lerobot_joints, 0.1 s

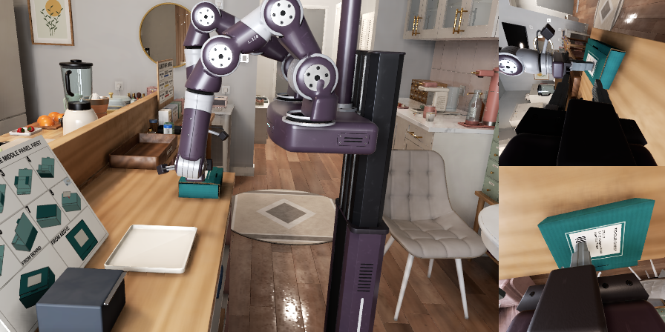R joints -7 60 -3 126 11 -2 -3, 370 -153 71, 0 -1 -100, -1 -100 1, 0. L joints 4 32 81 59 -96 -75 -82, 349 -5 142, 0 -96 -27, 0 27 -96, 45. Torso joints 905. Base. Camera 216 1204 498, -1 -96 -28, -100 0 4
{"right_j1.pos": -6.9, "right_j2.pos": 59.6, "right_j3.pos": -3.1, "right_j4.pos": 126.0, "right_j5.pos": 10.6, "right_j6.pos": -2.4, "right_j7.pos": -3.3, "right_grip.pos": 0, "left_j1.pos": 4.0, "left_j2.pos": 32.3, "left_j3.pos": 81.1, "left_j4.pos": 58.9, "left_j5.pos": -96.0, "left_j6.pos": -74.8, "left_j7.pos": -82.1, "left_grip.pos": 48, "t1.pos": 904.6, "forward.pos": 0.0, "left.pos": 0.0, "turn_left.pos": 0.0}

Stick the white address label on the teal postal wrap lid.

{"right_j1.pos": -7.0, "right_j2.pos": 60.6, "right_j3.pos": -1.9, "right_j4.pos": 124.2, "right_j5.pos": 7.3, "right_j6.pos": -2.8, "right_j7.pos": 0.1, "right_grip.pos": 0, "left_j1.pos": 4.0, "left_j2.pos": 32.4, "left_j3.pos": 81.0, "left_j4.pos": 58.7, "left_j5.pos": -96.0, "left_j6.pos": -74.8, "left_j7.pos": -82.0, "left_grip.pos": 48, "t1.pos": 904.6, "forward.pos": 0.0, "left.pos": 0.1, "turn_left.pos": 0.0}
